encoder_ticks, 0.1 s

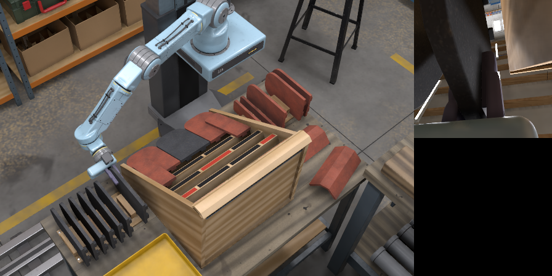R joints 76 80 -10 47 -60 -91 83, 373 -680 101, 96 -2 -27, 2 100 1, 11. Torso joints 503. Base. Camera 1322 -1116 1723, -44 39 -81, 64 77 2
2908,2958,1930,2586,1367,1017,2989,11,503,0,0,2048

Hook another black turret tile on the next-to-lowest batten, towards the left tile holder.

2912,2887,1934,2663,1376,1004,2951,0,503,0,0,2048
